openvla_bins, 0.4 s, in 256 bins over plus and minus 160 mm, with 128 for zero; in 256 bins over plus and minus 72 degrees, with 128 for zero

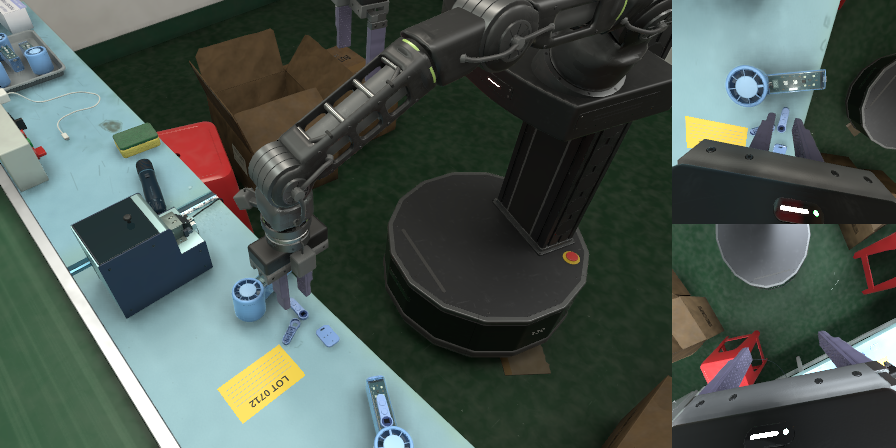R 37 -287 890, 0 67 74, 38 69 -62, 110. L -69 114 847, 0 67 74, 77 -47 43, 30. Camera 746, 0 -67 -74

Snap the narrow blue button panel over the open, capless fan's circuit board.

128 128 128 128 128 128 255 128 139 141 128 128 128 69
